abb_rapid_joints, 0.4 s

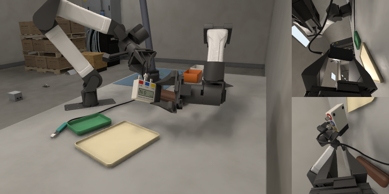R joints 90 -33 146 33 147 -46, 219 -122 153, 84 31 -45, -38 -27 -89, 28. L joints 38 53 92 -70 5 76, 318 -126 98, -56 -83 2, 39 -29 -87, 60. Camera 937 -391 319, -88 34 -32, 36 93 -2
T_ROB_R: MoveAbsJ [90.3,-33.2,145.9,33.2,147.1,-45.7], vmax, fine, tool0;
T_ROB_R: g_MoveTo 28.1;
T_ROB_L: MoveAbsJ [38.4,53.1,92.0,-70.2,4.6,75.8], vmax, fine, tool0;
T_ROB_L: g_MoveTo 59.6;

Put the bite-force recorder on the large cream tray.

T_ROB_R: MoveAbsJ [90.3,-33.2,145.9,33.3,147.0,-45.7], vmax, fine, tool0;
T_ROB_R: g_MoveTo 27.8;
T_ROB_L: MoveAbsJ [45.2,48.2,93.2,-34.8,17.8,40.9], vmax, fine, tool0;
T_ROB_L: g_MoveTo 49.4;
